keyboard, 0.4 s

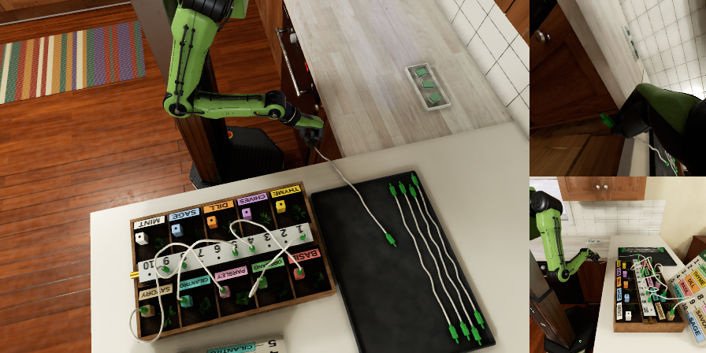R 144 1022 611, 20 88 -42, 94 -5 34, 0, tips 14 37 125, 16 52 126, 7 45 63, -10 43 56. Base. Camera 1934, -2 90 43, 100 2 0

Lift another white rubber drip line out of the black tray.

> w1
